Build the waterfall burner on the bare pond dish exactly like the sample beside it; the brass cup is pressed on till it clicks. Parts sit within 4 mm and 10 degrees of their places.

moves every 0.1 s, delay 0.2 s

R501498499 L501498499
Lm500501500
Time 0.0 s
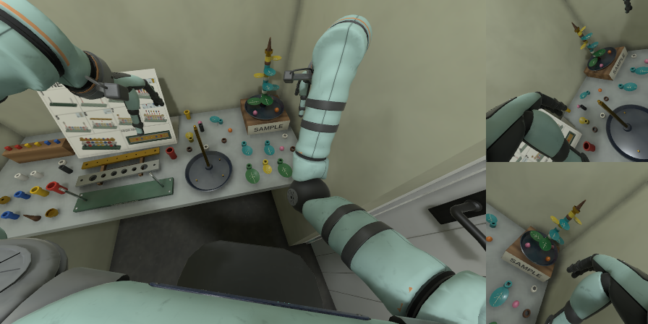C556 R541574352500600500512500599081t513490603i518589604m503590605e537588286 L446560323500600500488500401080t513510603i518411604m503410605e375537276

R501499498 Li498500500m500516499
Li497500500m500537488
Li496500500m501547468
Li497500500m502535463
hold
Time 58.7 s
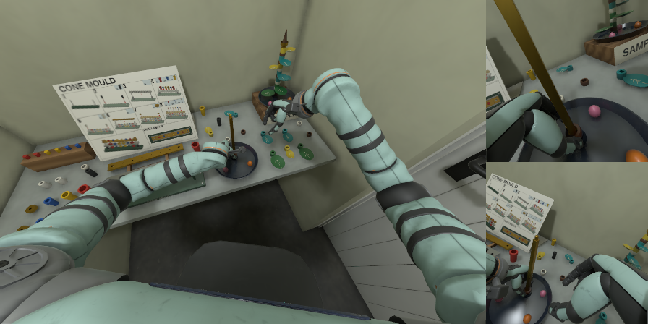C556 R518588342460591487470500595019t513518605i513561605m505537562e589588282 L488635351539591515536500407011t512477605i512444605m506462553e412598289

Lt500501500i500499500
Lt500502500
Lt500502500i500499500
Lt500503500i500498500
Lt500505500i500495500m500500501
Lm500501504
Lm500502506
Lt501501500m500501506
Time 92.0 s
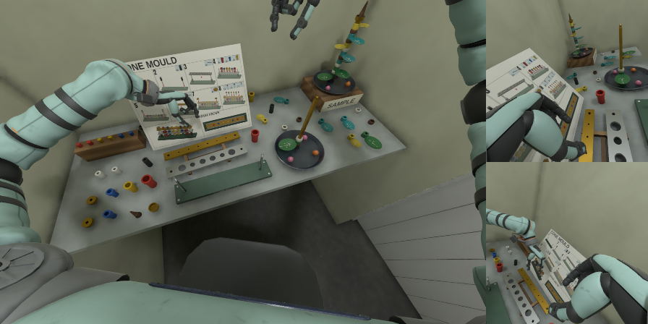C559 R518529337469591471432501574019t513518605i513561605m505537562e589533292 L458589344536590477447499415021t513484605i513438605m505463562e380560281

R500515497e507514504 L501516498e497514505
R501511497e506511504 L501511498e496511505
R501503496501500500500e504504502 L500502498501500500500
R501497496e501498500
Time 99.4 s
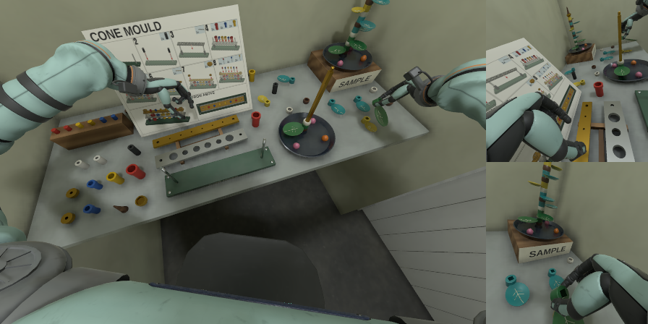C563 R598585347465589531566500575009t513524604i514554605m506537554e629552247 L457584336536591478447500415021t513484605i513438605m505463562e376553275

R453455488498505501500
R452455489498504500500
R451457489498503499500
R450461490498501498500
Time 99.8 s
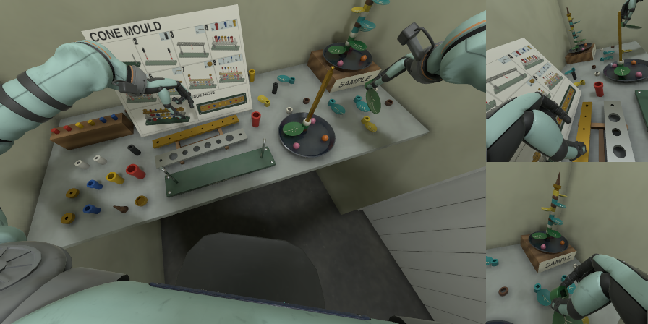C563 R577566342467589532572501569008t513524604i514554605m506537554e624544258 L457584336536591478447500415021t513484605i513438605m505463562e376553275

R452466491499499497500
R461475493499499498500
R472485496499499499500
R485492498
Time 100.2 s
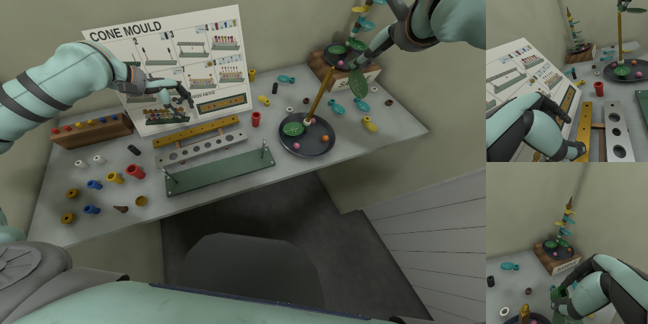C563 R558552339470590531573500569009t513524604i514554605m506537554e615534271 L457584336536591478447500415021t513484605i513438605m505463562e376553275

hold
hold
hold
hold
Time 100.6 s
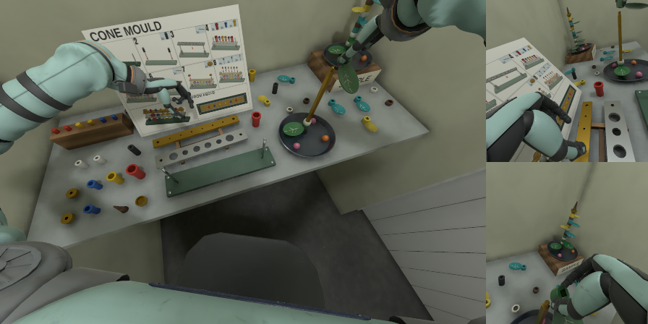C563 R554550339471591531572500569009t513524604i514554605m506537554e612532274 L457584336536591478447500415021t513484605i513438605m505463562e376552274

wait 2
R501499498
hold
Rt503513496i501489497m500501499
hold
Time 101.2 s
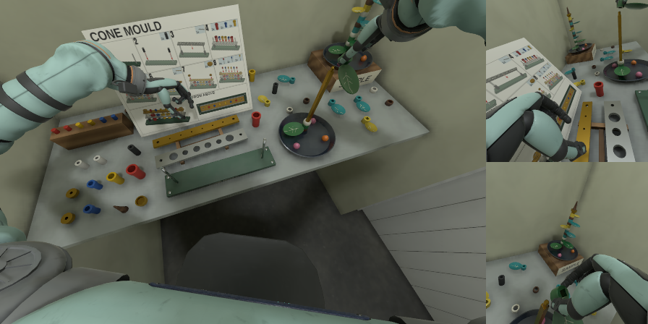C563 R554550339470591530572500569009t513524604i514554605m506537554e612532273 L457584336536591478447500415021t513484605i513438605m505463562e376552274

hold
R497499500495500494500t501512497
R493499502489499488500
R490499503486498485500
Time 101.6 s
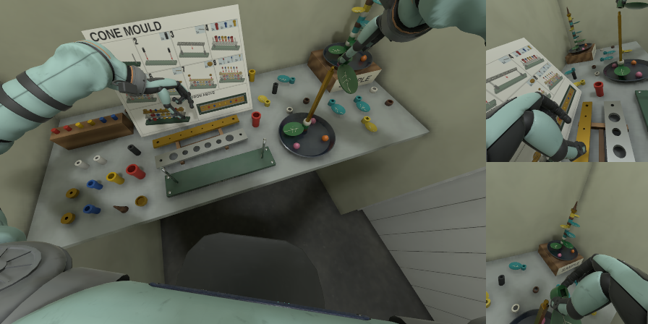C563 R554551339474592528572500569009t514525604i513555605m506538553e611531275 L457583336536591478447500415021t513484605i513438605m505463562e376553275

R490500503486498485500
R492500502488499487500
R494500500490499490500e478482510
R498501499495499494500e488490505
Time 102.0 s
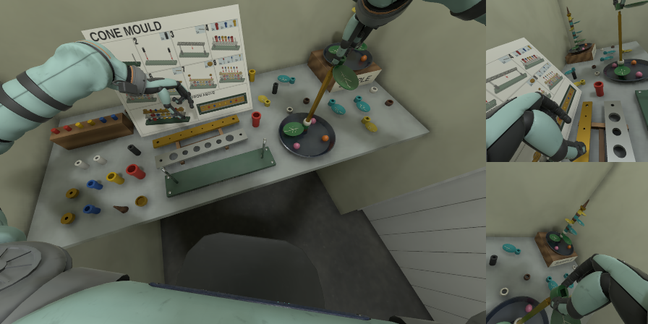C563 R551552340494600507570499571009t514525604i513555605m506538553e600523282 L457584336536591478447500415021t513484605i513438605m505463562e376552274

R500502499499500498500
R501505499
R501507499
R501508498t499512496
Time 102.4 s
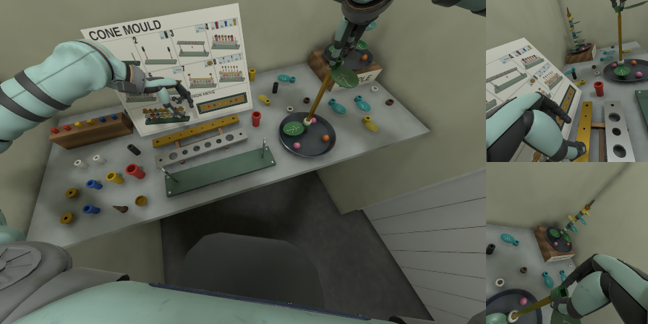C563 R550553340500600502570499572009t514525604i513555605m506538553e597520283 L457583336536591478447500415021t513484605i513438605m505463562e376552274

R501507498
hold
R501500499
hold
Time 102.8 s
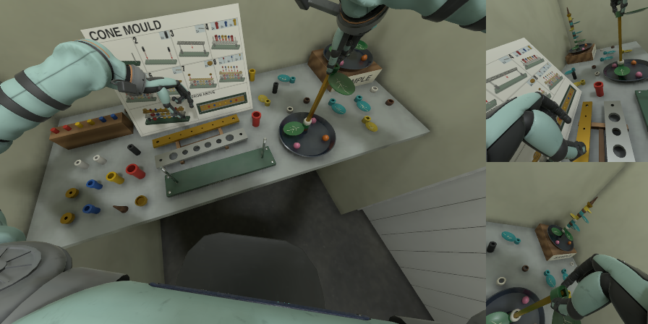C563 R550556340500600502570499572009t513524604i513554605m506538553e598521283 L457583336536591478447500415021t513484605i513438605m505463562e376552274

hold
R501505499
R502510499501500501500
R502507498503500503500
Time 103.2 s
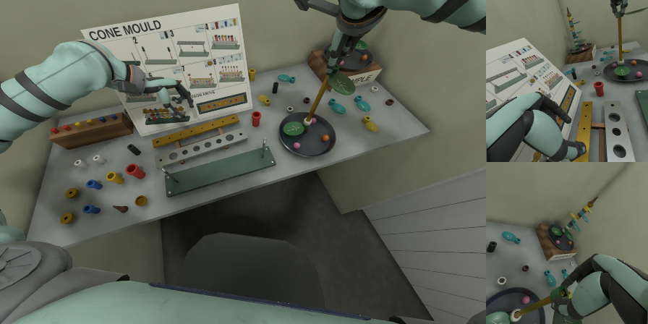C563 R550558340499600502570499572009t513524604i513554605m506538553e598522283 L457583336536591478447500415021t513484605i513438605m505463562e376552274

R503503497506500506500
R503501497508500508500
R503501497508500508500
R503501497507500508500
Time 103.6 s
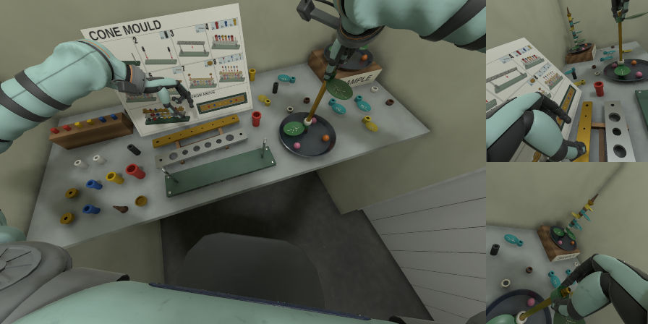C563 R550560340493599509570499572009t512524604i513554605m506538553e601525282 L457583336536591478447500415021t513484605i513438605m505463562e376552274

R503501497507500508500
R502502498508500508500
R503502497508500508500
R503502497508500508500
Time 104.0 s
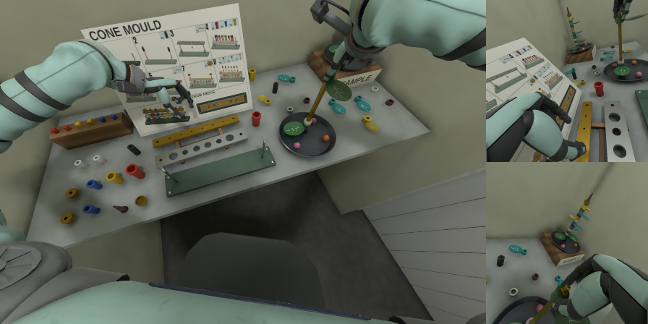C563 R550561340480596521570499571009t512524604i513554605m506538553e608531278 L457583336536591478447500415021t513484605i513438605m505463562e376552274

R502503498507500508500t502512497
R502511498504499505500
R501520498e503520499
R501529499
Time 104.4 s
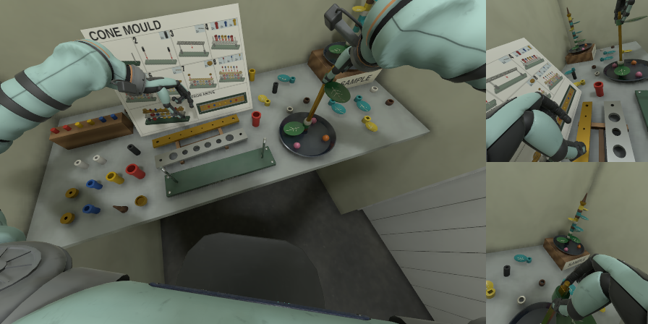C563 R550563340471591530570499571009t512524604i513554605m506538553e611535275 L457583336536591478447500415021t513484605i513438605m505463562e376552274

R501536499
R500539499
R500540499
R501538499
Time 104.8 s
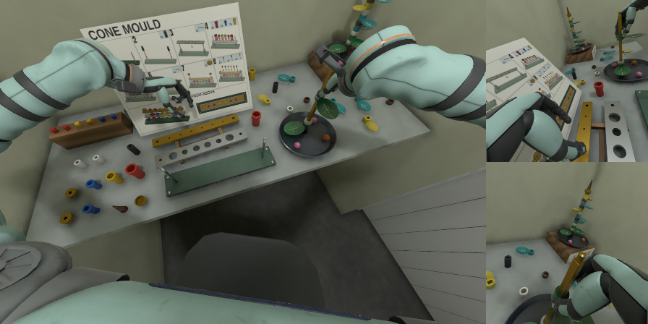C563 R550579339470591530569499572009t512524604i513554605m506538553e613547274 L457583336536591478447500415021t513484605i513438605m505463562e376552274

R501534498
R501526498
R501517499
R500507499
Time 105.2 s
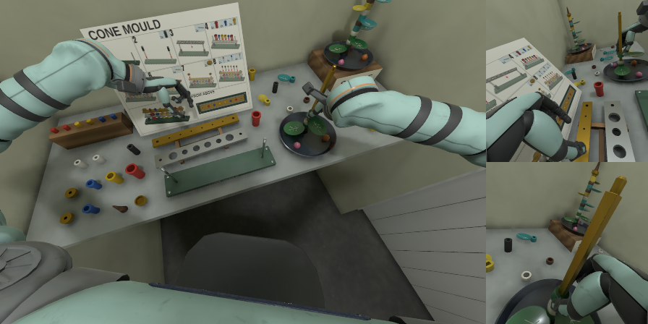C563 R550594339470591530569499572010t513524604i513554605m506538553e613554273 L457583336536591478447500415021t513484605i513438605m505463562e376552274

hold
R501500499
hold
R500499499
hold
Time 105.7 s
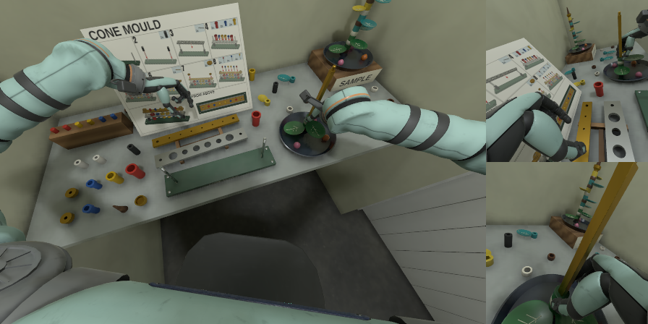C563 R550597340470591530569499572009t513524604i513554605m506538553e612557273 L457583336536591478447500415021t513484605i513438605m505463562e376552274

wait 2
Rt501511497i501491497
Rt500505499i500496499
Rt500499500i500501500
hold
Rt500498500i500501500
Rt500498500i500502500
Rt500495500i500504500
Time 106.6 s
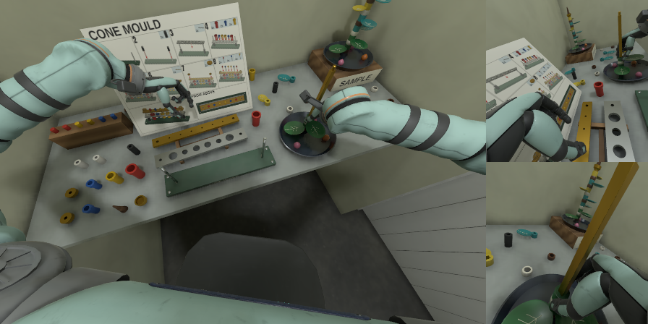C563 R550597339470591530569499572012t513522605i513556605m506538553e612557273 L457583336536591478447500415021t513484605i513438605m505463562e376552274

Rt500493500i500506500m500499504
Rt500495500m500500505
Rm500500505
R501497499m500500505
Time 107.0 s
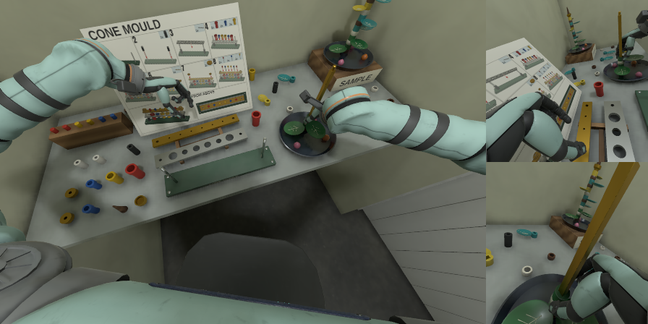C563 R550597339470591530569499572019t513517605i513561605m506537555e612557273 L457583336536591478447500415021t513484605i513438605m505463562e376552274

R507492499501501500500m500499504
R516485498502502500500m500499504
R532482503502503501500
R546484510503504501500
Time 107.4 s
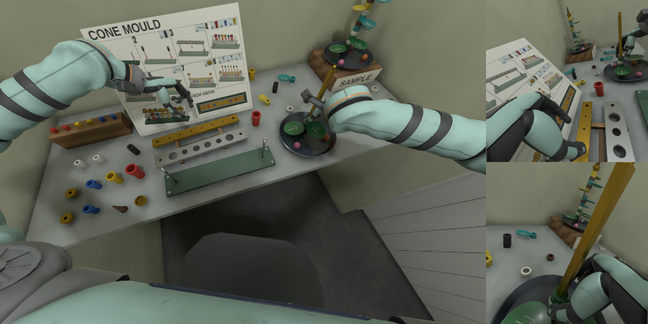C563 R552595339471590531570498571021t513516604i513562605m506537561e615555271 L457583336536591478447500415021t513484605i513438605m505463562e376552274

R555490516504505501500
R558495521504506502500
R559499524504507503500
R558503526505508503500e506499489
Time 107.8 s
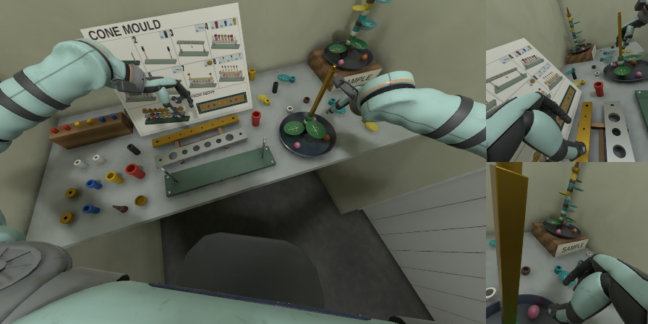C563 R573590345471588537575496566021t513516604i513562605m506536562e623551260 L456583336536591478447500415021t513484605i513438605m505463562e376552274

R556506528505509503500e502502496
R555508530505510504500
R553511531505511504500
R552512531505512504500
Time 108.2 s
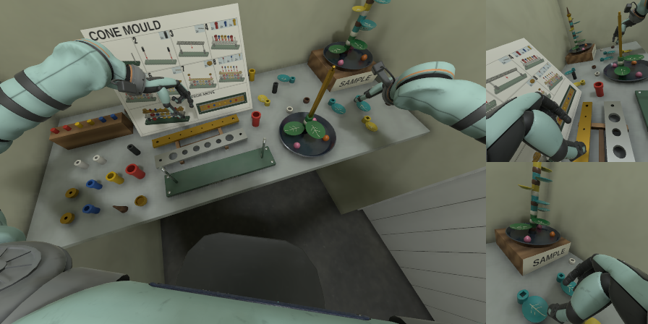C563 R598592358472584546582497556021t513516604i513562605m506536562e624552257 L456583336536591478447500415021t513484605i513438605m505463562e376552274

R549514531505513504500
R544515531505513503500
R533515526505511502500
R520513520504508501500
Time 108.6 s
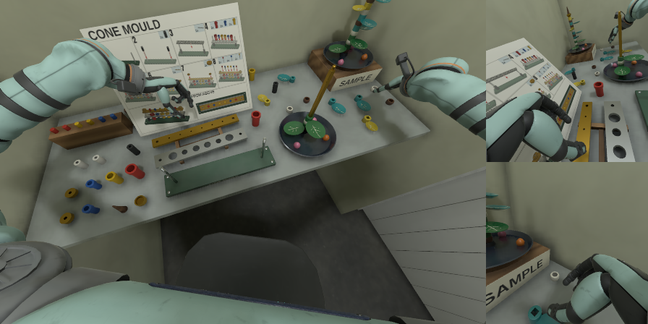C563 R621597372475579556591500541021t513516604i513562605m506536562e618558265 L456583336536591478447500415021t513484605i513438605m505463562e376552274

R509508511502505500500
hold
hold
hold
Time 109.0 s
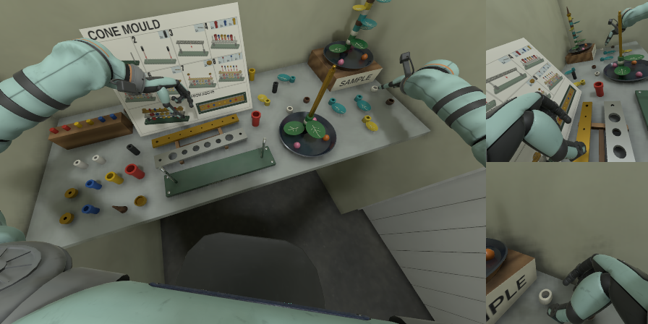C563 R630602380479577561595500532021t513516604i513562605m506536562e613561271 L456583336536591478447500415021t513484605i513438605m505463562e376552274

hold
hold
R499499499
hold
hold
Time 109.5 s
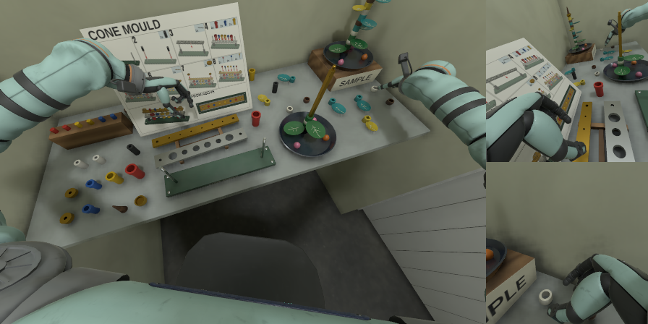C563 R629603380480577561595500532021t513516604i513562605m506536562e612561271 L456583336536591478447500415021t513484605i513438605m505463562e376552274

R499503506
R499509513
R500513517
R500514517
R499513511
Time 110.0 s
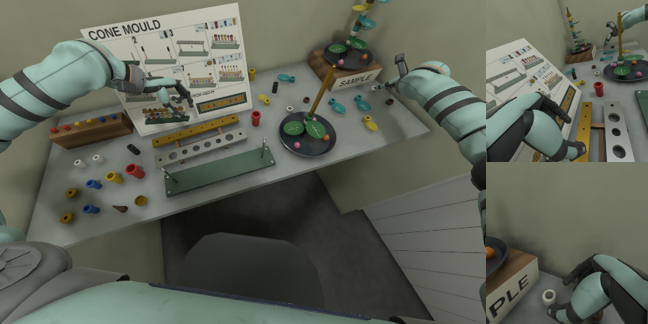C563 R629606384479577561595500532021t513516604i513562605m506536562e605563278 L456583336536591478447500415021t513484605i513438605m505463562e376552274

R498510504
R499504499
R499500497
hold
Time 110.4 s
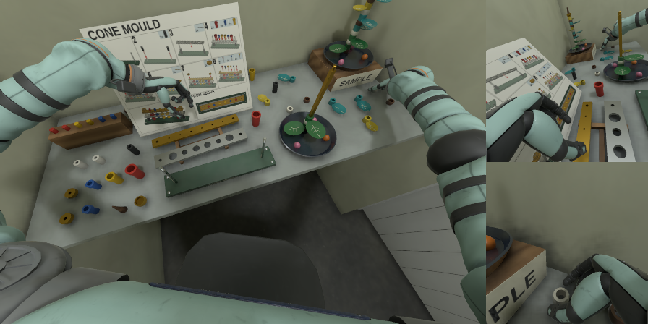C563 R629612389479577561595500532021t513516604i513562605m506536562e595564285 L456583336536591478447500415021t513484605i513438605m505463562e376552274

hold
hold
hold
R499498496t500505500i500495500
R499498495
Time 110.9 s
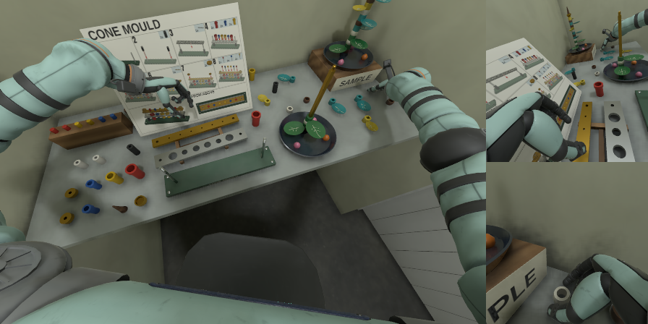C563 R629612389480577561595500532021t513516604i513562605m506536562e594564285 L456583336536591478447500415021t513484605i513438605m505463562e376552274

Rt500505500i500495500
R499496497500499500500t499504500i500495500
R496488498500497500500t499504500i500495500
R491478499499494500500t499504500i500495500
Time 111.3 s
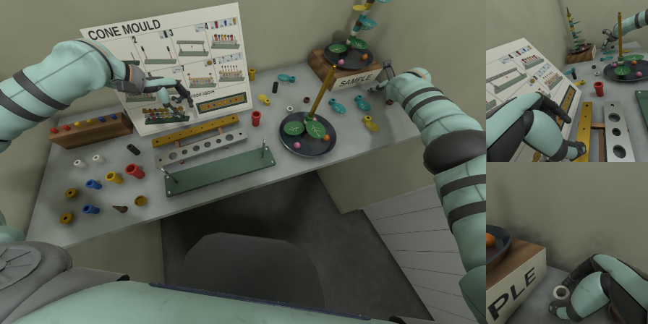C563 R629612389480577561595500532014t514520605i513557605m506536562e595564284 L456583336536591478447500415021t513484605i513438605m505463562e376552274

R483467496498488500500t500503499i500497499
R475460492497482500500t501507498i501493498m500500498e526483485
R469456487496479500500t501510497i501491497m500500497
R465456483496477500500
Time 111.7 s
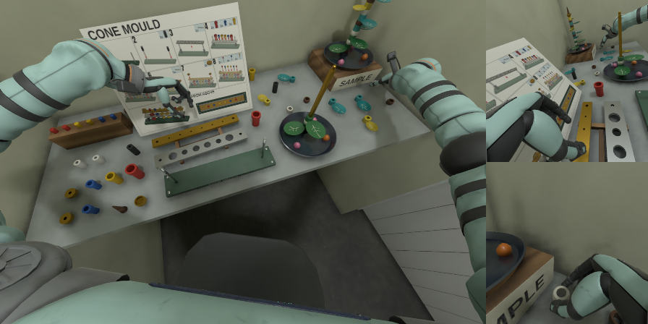C563 R624602388472578556590500544012t513521605i513555606m506536562e605559278 L456583336536591478447500415021t513484605i513438605m505463562e376552274

R463457480496477500500t501510498i501490498m500500497
R463459478497478500500m500500497
R462461475498479501500i502490497
R461463472499481502500m500500497
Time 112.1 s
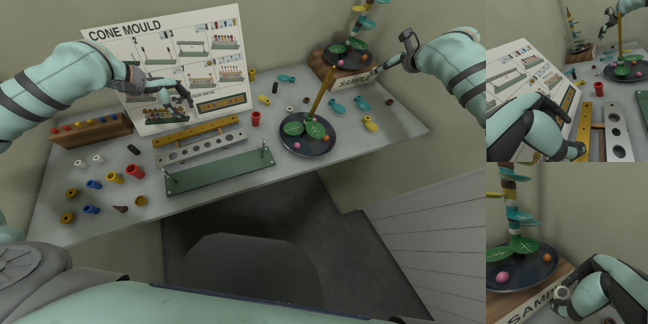C563 R608584381458581540571502570010t513523604i512555606m506537559e615552271 L456583336536591478447500415021t513484605i513438605m505463562e376552274

R461465471499482502500
R460468470500482502500
R459470470501482502500m500500498
R458471470501482502500e505489493
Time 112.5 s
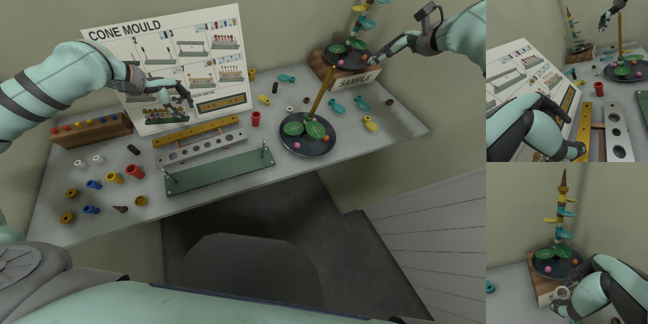C563 R591569369448581526549503587010t513522604i513554605m506537555e620546264 L456583336536591478447500415021t513484605i513438605m505463562e376552274

R458473469501482503500
R457475469502483504500i501491498m500501499
R458478470502484504500
R461481472501484503500
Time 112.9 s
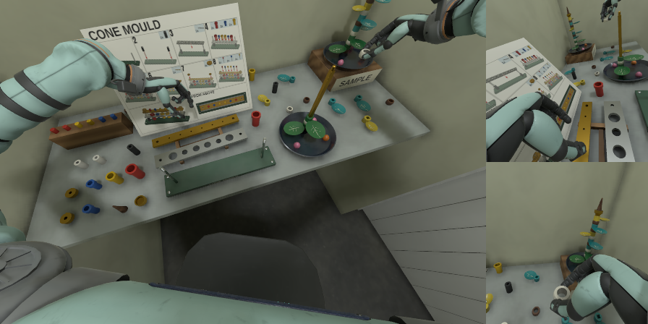C563 R572557355441580514525502597011t513522604i513554605m506537554e623542260 L456583336536591478447500415021t513484605i513438605m505463562e376552274

R469487478501487503500
R479493485501491502500
R489497491500495501500
hold
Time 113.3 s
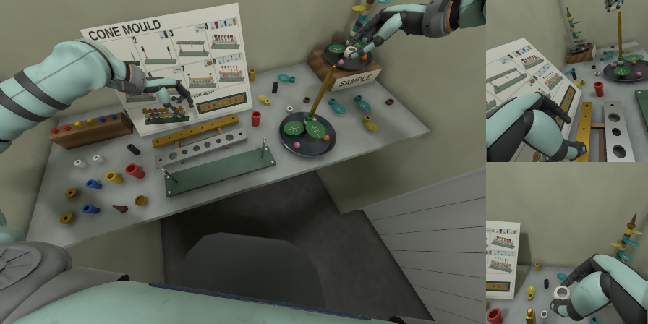C563 R557551345437577504505500600011t513523604i513555606m506538553e623541261 L457583336536591478447500415021t513484605i513438605m505463562e376552274

hold
R500498499
hold
hold
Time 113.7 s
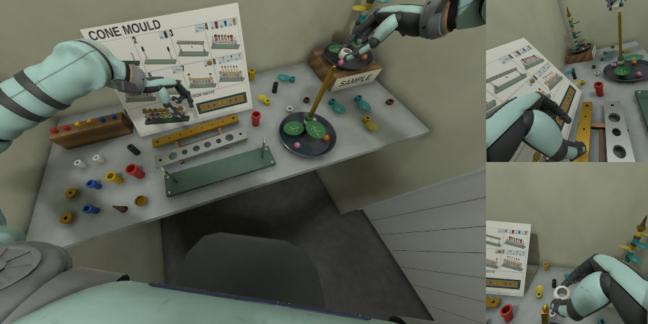C563 R555551343436577502502500600011t513523604i513555606m506538553e623541261 L456583336536591478447500415021t513484605i513438605m505463562e376552274

hold
R501498499
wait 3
R494500494
R488502490
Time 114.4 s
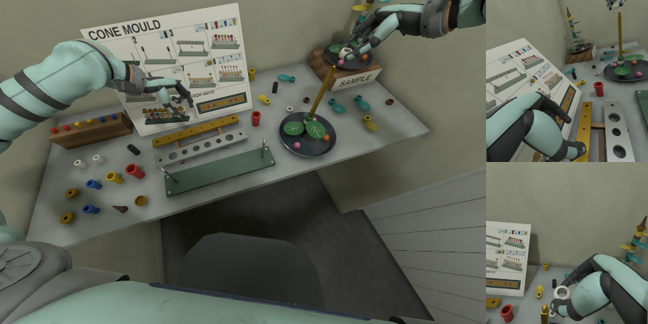C563 R555551343436577501502500600011t513523604i513555606m506538553e623541261 L456583336536591478447500415021t513484605i513438605m505463562e376552274

R488502490500500501500t502509498m500500499
R491502492
R495502495
R499503497
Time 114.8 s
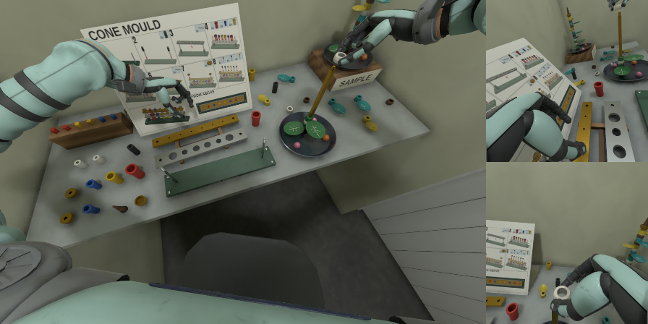C563 R551552340436576501502500600011t513523604i513555606m506538553e623541260 L457583336536591478447500415021t513484605i513438605m505463562e376552274

R500505498
R500506499
R500507499
R500507499
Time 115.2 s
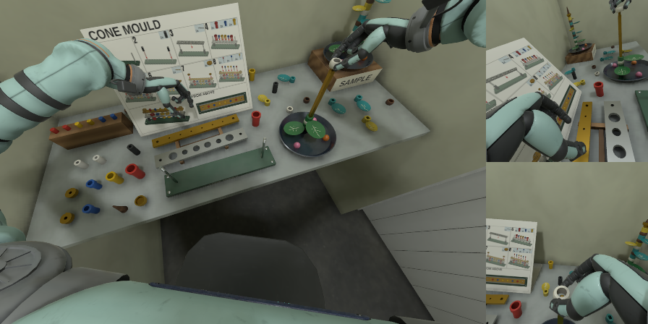C563 R550554339435576501502500600011t514523605i513555606m506538552e623542260 L456583336536591478447500415021t513484605i513438605m505463562e376552274

R500504499
hold
hold
hold
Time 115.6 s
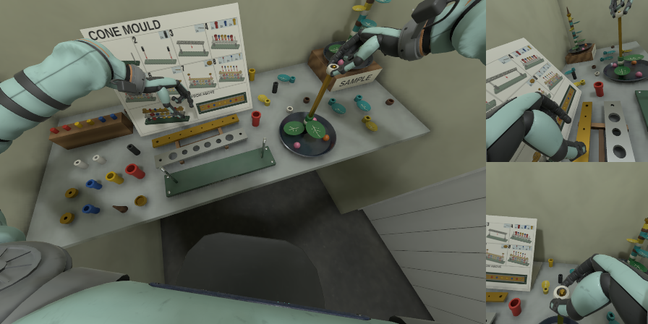C563 R550557340435576501502500600011t514523604i513555606m506538552e623543259 L456583336536591478447500415021t513484605i513438605m505463562e376552274

R500509499
R500520499
R500530499
R500538498
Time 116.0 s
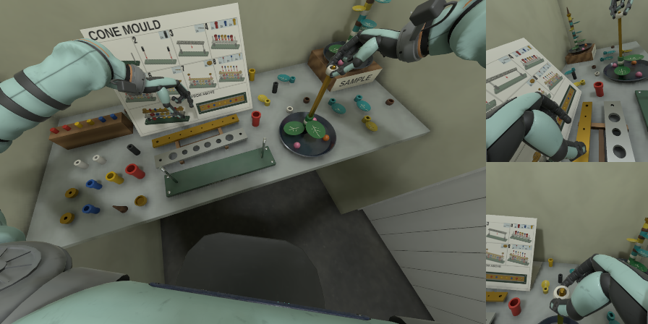C563 R550561340436576501502500600011t514523604i513555606m506538552e624546259 L457583336536591478447500415021t513484605i513438605m505463562e376552274

R500541498
R500541499
R500539499
R500535499
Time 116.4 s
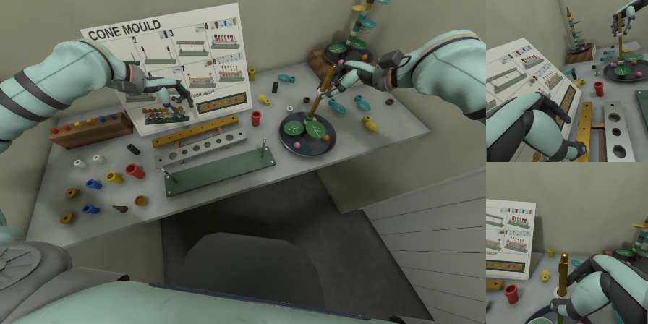C563 R550575340435576501502500600011t514523604i513555606m506538552e624552257 L456583336536591478447500415021t513484605i513438605m505463562e376552274

R500527499
R500518499
R500508499
hold
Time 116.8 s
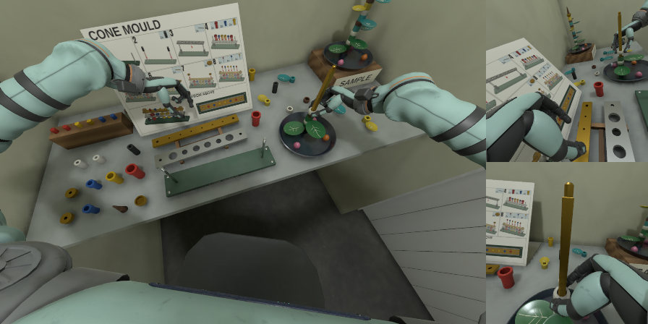C563 R550591340435576501502500600011t514523605i513555606m506538552e623561256 L456583336536591478447500415021t513484605i513438605m505463562e376552274

hold
Rt500507498i501493498
Rt500502499i500497499
Rt500499500i500501500
Rt500499500i500501500
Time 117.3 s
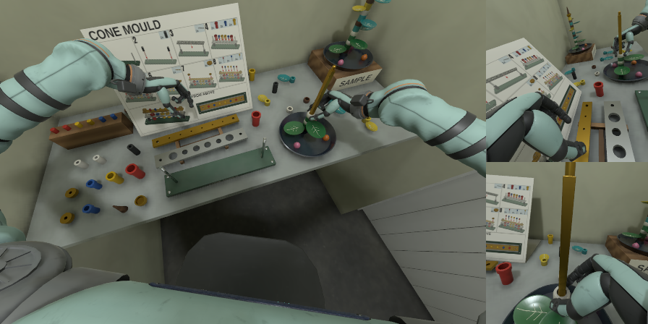C563 R550593340435576501502500600011t514522604i513555606m506538552e623562256 L457583336536591478447500415021t513484605i513438605m505463562e376552274

Rt500498500i500502500
Rt500498500i500502500
Rt500495500i500506500m500500502
Rt500496500m500499505
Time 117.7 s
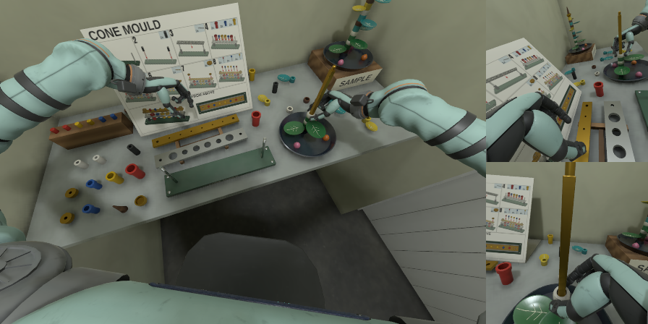C563 R550593340435576501502500600015t514520604i513557606m506538552e623562256 L457583336536591478447500415021t513484605i513438605m505463562e376552274

Rt499498500m500498506
Rm499499506
R501497499m499500505
R507492499501502499500
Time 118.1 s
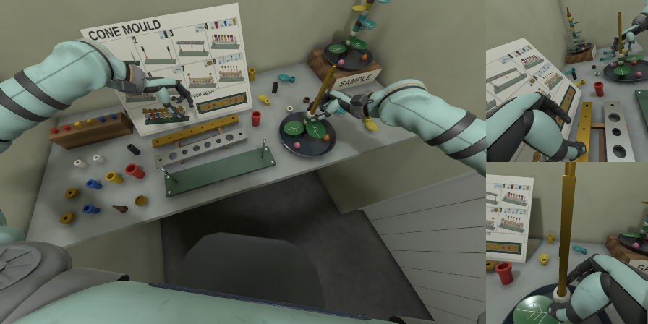C563 R550593340435576501502500600020t513517604i513562606m506536558e623562256 L457583336536591478447500415021t513484605i513438605m505463562e376552274

R515487501502505498500m500501502
R526488507502511497500
R534493513503516495500m500500501
R537499519503520494500
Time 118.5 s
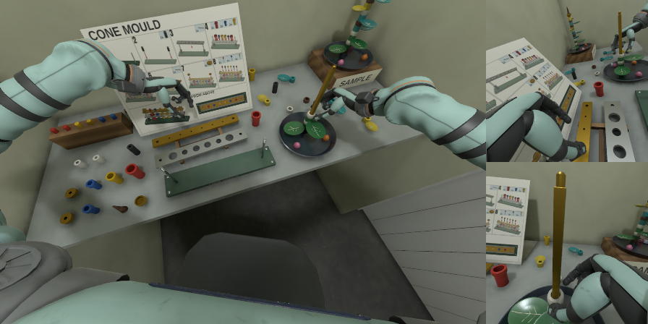C563 R555590341437578506508498600020t513517604i513563606m505537562e625559254 L457583336536591478447500415021t513484605i513438605m505463562e376552274

R538504523501523494500
R536508526499525495500
R533510528497525497500
R530512527496523499500
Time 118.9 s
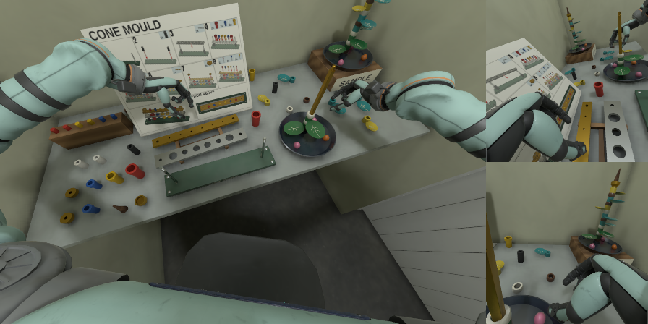C563 R572591351449582526538495592020t513517604i513563606m505536562e624560255 L456583336536591478447500415021t513484605i513438605m505463562e376552274

R525514525496521500500
R516515520497515500500
R508514514499509499500
R503508506500505499500
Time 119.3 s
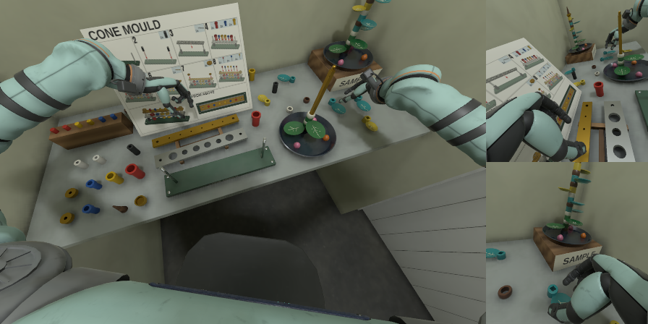C563 R584597363459584535565500576020t513517604i513563606m505536562e619564262 L456583336536591478447500415021t513484605i513438605m505463562e376552274

hold
R499499499
hold
R500499500
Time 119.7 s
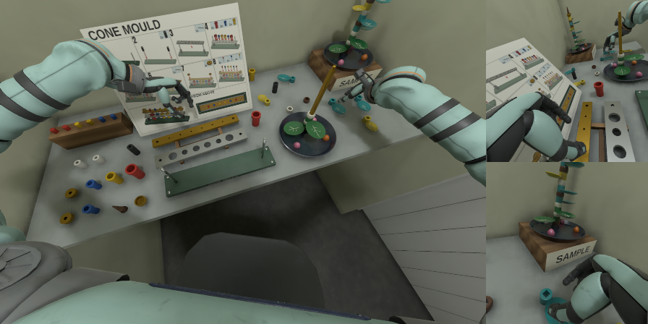C563 R586601365462585537570500572020t513517604i513563606m505536562e617565263 L456583336536591478447500415021t513484605i513438605m505463562e376552274

R498504506
R495510511
R494515513
R495517513
